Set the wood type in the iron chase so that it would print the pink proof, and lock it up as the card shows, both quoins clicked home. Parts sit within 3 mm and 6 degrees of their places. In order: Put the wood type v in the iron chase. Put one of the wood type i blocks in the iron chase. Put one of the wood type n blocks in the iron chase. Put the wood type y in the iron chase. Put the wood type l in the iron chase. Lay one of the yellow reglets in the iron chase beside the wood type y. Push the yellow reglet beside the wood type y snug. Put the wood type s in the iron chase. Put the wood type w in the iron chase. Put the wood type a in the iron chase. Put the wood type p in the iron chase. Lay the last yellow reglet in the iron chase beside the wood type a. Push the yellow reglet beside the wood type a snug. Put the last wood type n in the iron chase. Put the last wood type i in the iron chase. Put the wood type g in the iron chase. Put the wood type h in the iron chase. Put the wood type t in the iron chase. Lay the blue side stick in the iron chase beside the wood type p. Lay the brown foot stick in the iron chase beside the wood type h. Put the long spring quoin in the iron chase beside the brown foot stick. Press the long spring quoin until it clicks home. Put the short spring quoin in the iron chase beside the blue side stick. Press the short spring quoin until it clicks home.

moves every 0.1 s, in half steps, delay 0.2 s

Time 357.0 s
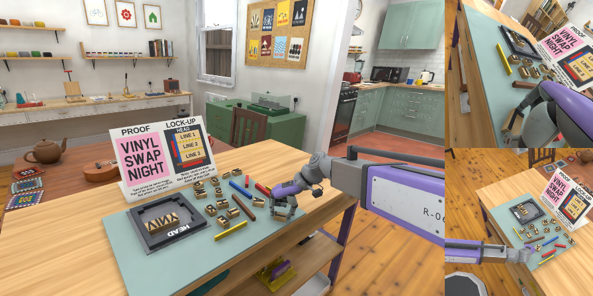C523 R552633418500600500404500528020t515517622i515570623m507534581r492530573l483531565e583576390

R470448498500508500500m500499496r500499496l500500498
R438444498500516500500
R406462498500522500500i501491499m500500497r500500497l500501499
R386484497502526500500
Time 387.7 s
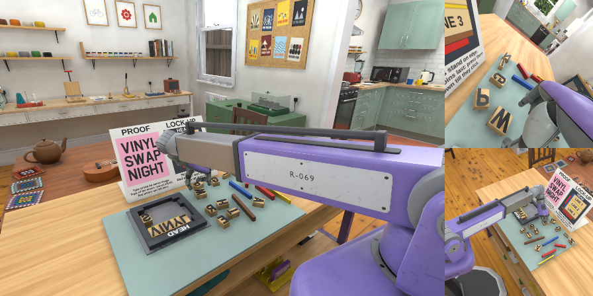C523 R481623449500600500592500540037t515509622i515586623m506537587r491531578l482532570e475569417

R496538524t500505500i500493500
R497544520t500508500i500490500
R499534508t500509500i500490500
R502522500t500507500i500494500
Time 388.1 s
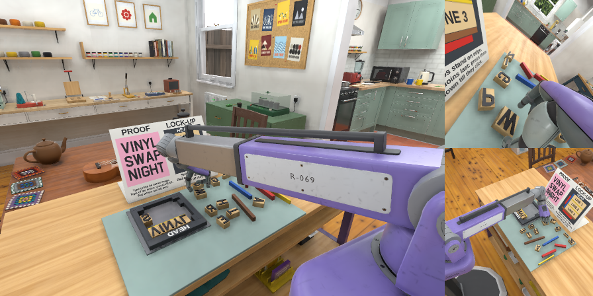C523 R480628452500600500592500540032t515512622i515580623m506537587r491531578l482532570e474572420

R502512498t500506500i500499500
R502506498t500495500i500499500
Rt500498500i500494500m500499498r500500498l501500499
Rt501501499i501492499m500498496r500499496l502499496
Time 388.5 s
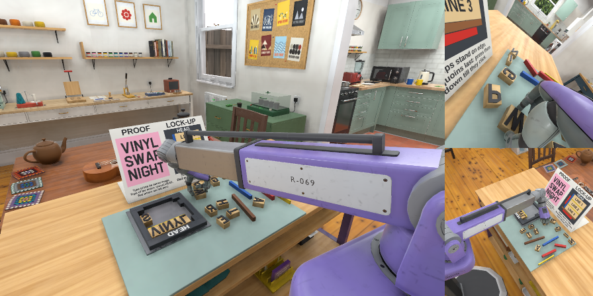C523 R480633453500600500592500540021t515519622i515575623m506537587r491531578l482532570e474577421

Rt501506499i501491499m500498496
Rt501508499i501492499m500498496r500499496l502499496
R504488500t500508499m500498496r500499496l501499496
R504468500m500499496r500499496l501499496
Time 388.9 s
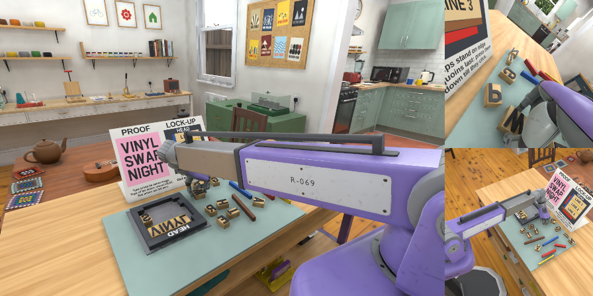C523 R480633453500600500592500540021t515516622i516570623m506535583r492530575l483531567e474577421

R493450488500484500500i500494499m500499496r500499496l501500497
R472442466500454500500m501499496r500499496l501500498
R453452445500426500500m501499496r500499496l500500498
R440474432500408500500
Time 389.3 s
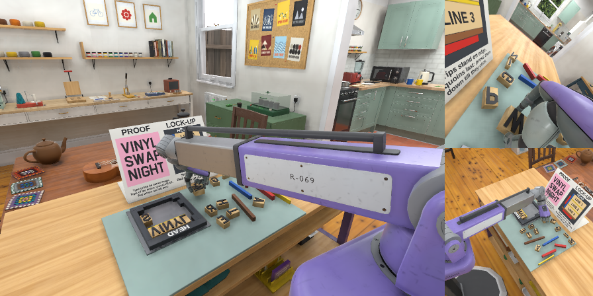C523 R479627451500600500588500547020t515517622i515570623m506533578r492529571l484530562e474573419

R436492428500400500500i501493499m500500497r500500496l500501499
R434498428500396502500
R433498426500394502500
R433498424500394502500
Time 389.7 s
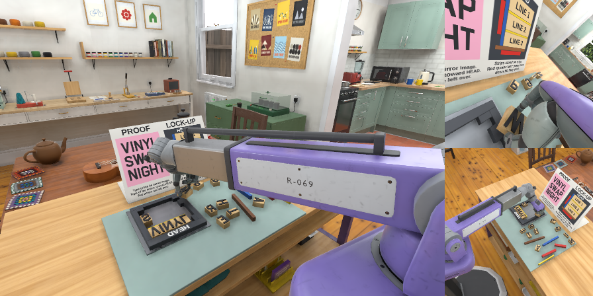C523 R466622438501600500543500590019t515517622i515570623m507533574r492529568l483531559e476567399

R438502430500400502500
R444508436500408504500m500500499r500500497l501500500
R455510451500428504500
R468508464498448504500
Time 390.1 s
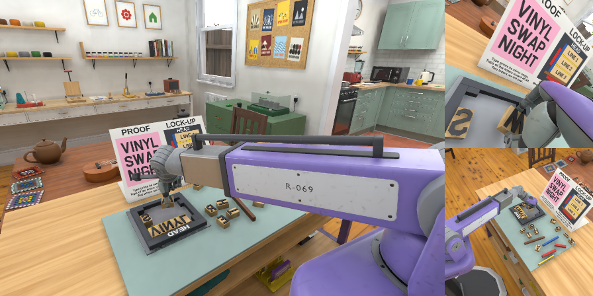C523 R453622423502600500473500596019t515517622i515570623m507533574r492529567l483531559e483567384

R481504479498470502500
R495502492498486502500
hold
hold
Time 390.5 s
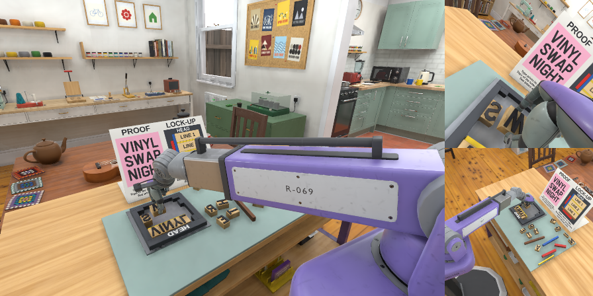C523 R447624417501600500443500582019t515517622i515570623m507533573r492529566l483531558e485568382

R502498500
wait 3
R502500502
hold
hold
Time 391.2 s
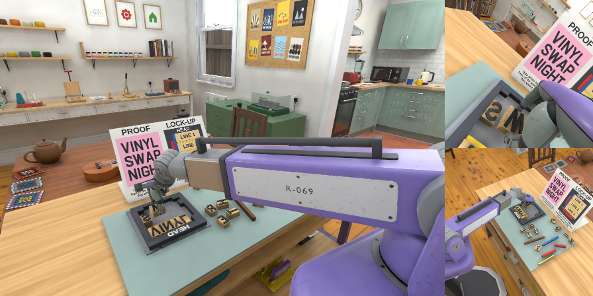C523 R447624417500600500443500582019t515517622i515570623m507533573r492529566l483531558e486569382

hold
R498508504
R495520508502502502500
R498528506
R500526502500500502500
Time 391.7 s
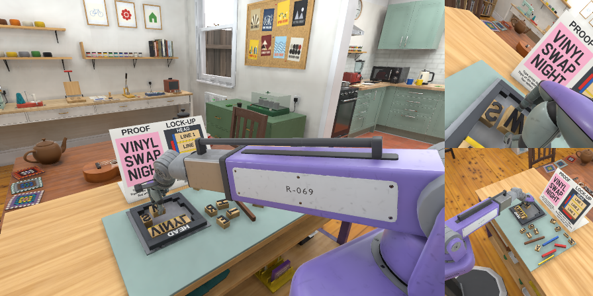C523 R446626418500600500443500582019t515517622i515570623m507533573r492529566l483531558e485569383

R500518498
R500512498
R498506496
R498502496
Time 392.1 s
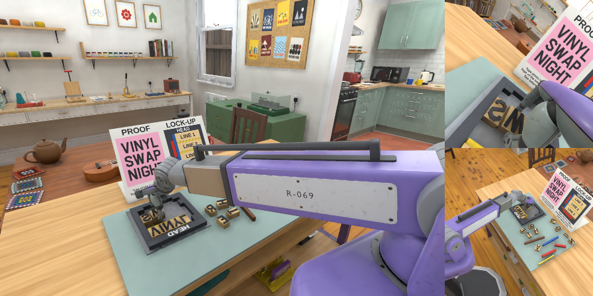C523 R445631418499600500443499582019t515517622i515570623m507533573r492529566l483531558e485574383

R498498498
hold
hold
hold
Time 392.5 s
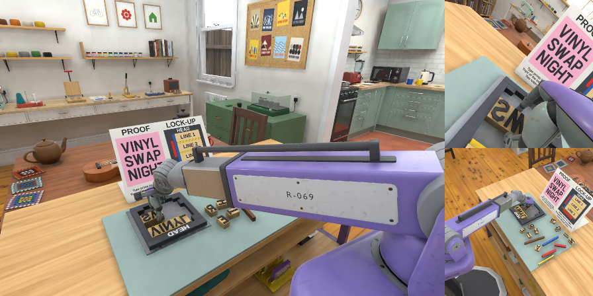C523 R445632418499600500443499582019t515517622i515570623m507533573r492529566l483531558e484575383

R502500500t500504500i500497500r500500499
Rt501500500i500499500r500500499l500500499
Rt500499500i500501500r499500500l499500500
Rr499500500l500500501
Rt500499500i500501500r501500500l501500501
Rt500498500i500501500r501500500l501500500
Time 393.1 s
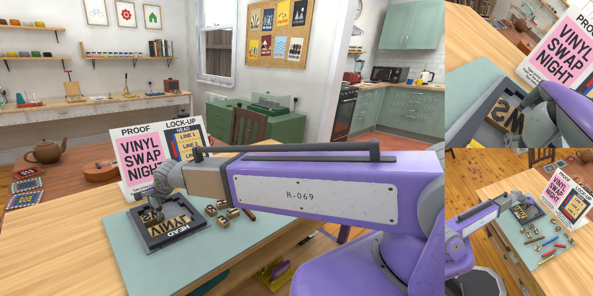C523 R445632418499600500443499582022t515516622i515571623m507533573r492529566l482531558e484575383

R502498498t500496500i500504500
R502488498t500498500i500503500m500500502r499500501l500500502
R506468496t500497500i500508500m500501503r499500504l499501505
R526454502500496500500t500495500i500510500m500500507r499500505l500500505
R567452514500488502500i500509500m499503509r500500505l500501508
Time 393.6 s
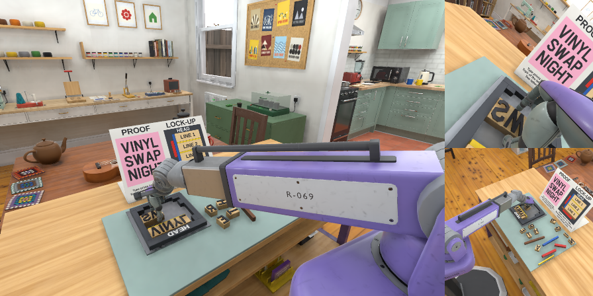C523 R445631417499600500443499582026t515513622i515575623m507533574r492529567l483531559e484575383

R605462527498480504500t501498500m499503508r500501503l500501507
R628478532496476504500i500502500m499503507r500501503l500501504
R632494534496474504500t500501500m500501503r499501503l500501502
R634500537496474502500m500500502r499501503l500501502
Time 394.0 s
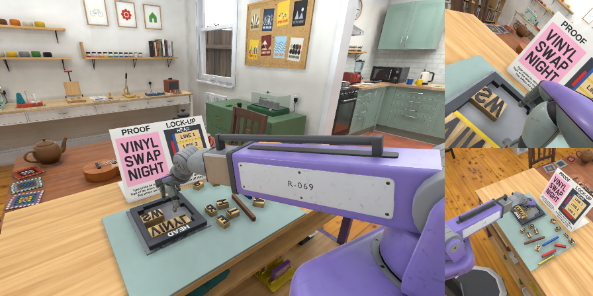C523 R460622421497600499436499576037t515508622i515585623m506536583r492530574l482531567e497568385

R636500537496474502500m500500501l500501503
R634498535496474502500l500500503
R634498537496474502500r500501501l500500501
R636498537496474502500l500500501
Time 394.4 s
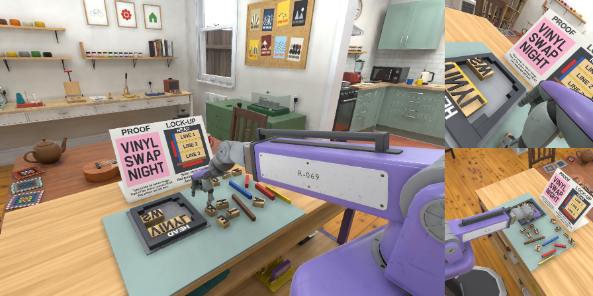C523 R487622428496600495423500564037t515509622i515585623m506536586r491531578l482532569e523567394

R634500537496474502500
R634500537496474500500
R628502534496474500500
R618508532496476500500
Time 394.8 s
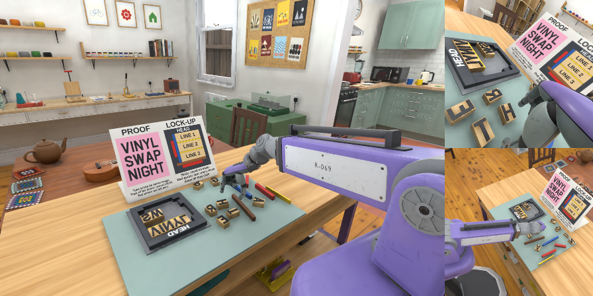C523 R514622435494600492413499549037t515509622i515586623m506536586r491532579l482532570e548567404

R595512526496482498500
R567512518496486498500
R541508511
R518504505498496498500
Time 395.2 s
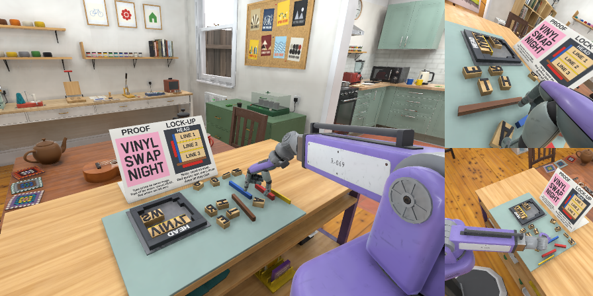C523 R535624441495599489407499536037t515509622i515586623m506536586r491532579l482532570e567568415

R504500500
hold
hold
R497514488t500503500i499496500
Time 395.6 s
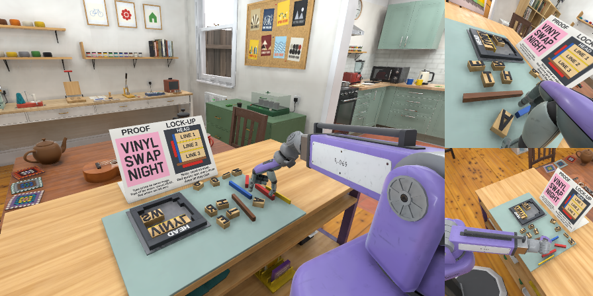C523 R539625442496599488406500533037t515509622i515586623m506536586r491532579l482532570e571569418

R493530480t500506500i499493500
R495536482t500509500i500490500
R498530494t500509500i500490500
R500522498t500507500i500495500
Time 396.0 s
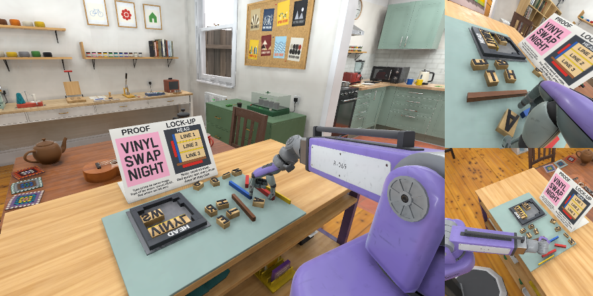C523 R538629439496599488406500533030t515513622i515580623m506536586r491532579l482532570e570572416

R500514500t500505500
R502506500t500495500i500498500
R502502500t501499499i501492499m500499498r500499497l501500498
Rt501501499i501491499m500498496r500499496l502499496
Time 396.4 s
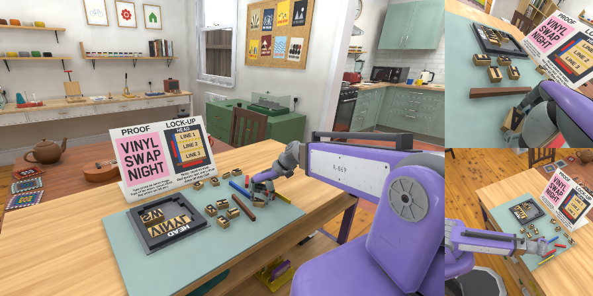C523 R538633439496599488406500533021t515520622i515575623m506536586r491532579l482532570e570576415

Rt501507499i501490499m500498496r500499496
Rt500508499i500493500m500498496r500499496l501499496
R500490500m500498496r500499496l501499496
R500472500m500499496r500499496l501499496
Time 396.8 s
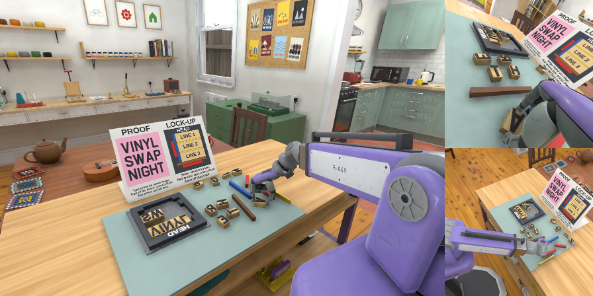C523 R538633439496599488406500533020t515516622i515570623m506534583r491531575l483531566e570576415

R484454495500502500500i501493499m500499496r500499496l501500497
R455442489500510500500i501494499m500499496r500499496l501500498
R421452483500518500500m500499496r500499496l500501498
R397476479500522500500
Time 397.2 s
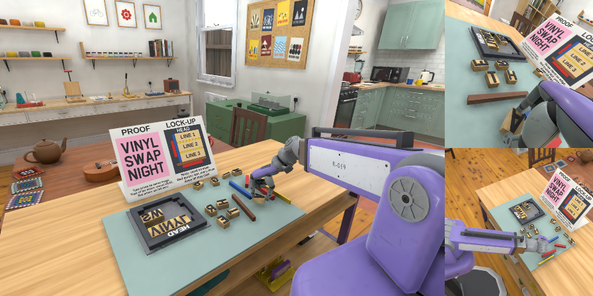C523 R536627438496599488406500534019t515517622i515570623m506533578r491529571l483530561e569572415

R383492477502526500500m500500497r500500496
R379498474502526502500
R377498474502528502500
R379500474500528502500
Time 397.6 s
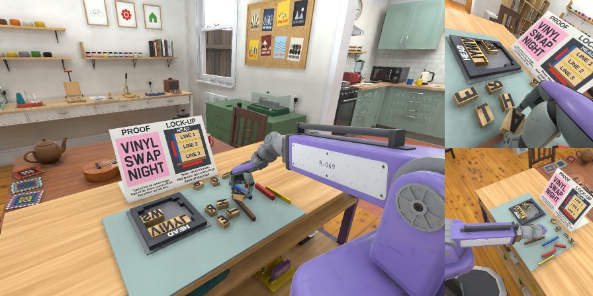C523 R514622434495599489413501549019t515517622i515570623m507532574r492529568l483531559e553567408

R377500474500526502500
R375500474500526502500
R377498476502528502500
R377500476502528502500
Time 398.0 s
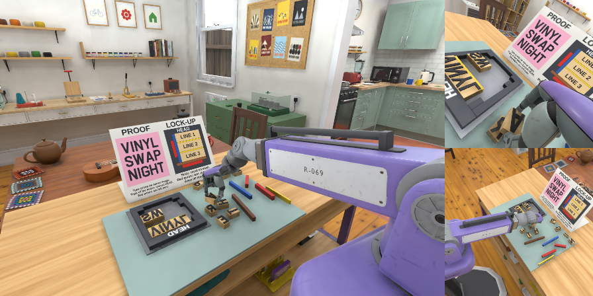C523 R489622429493599490423501564019t515517622i515570623m507532573r492529567l483531559e532567399

R383502477502526502500
R397508479502522502500
R419510483500518502500
R445508486500514502500
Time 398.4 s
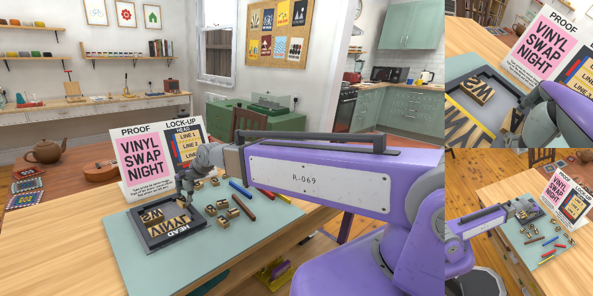C523 R465623425491599492436501577019t515517622i515570623m507532573r492529567l483531559e510567393

R468504492
hold
hold
hold
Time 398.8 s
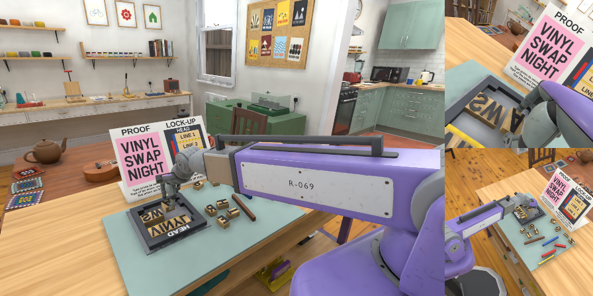C523 R454624422490599493443500582019t515517622i515570623m507532573r492529567l483531559e497569389

R500510504
R497520508500500502500
R499526508
R502526504
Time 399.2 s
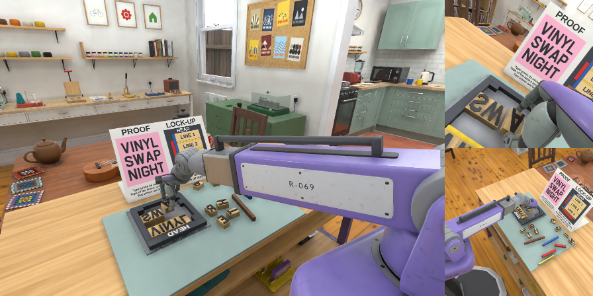C523 R454626423490599493443500582019t515517622i515570623m507532573r492529567l483531559e497570389

R500520500
R498512498
R498504496
R498502496
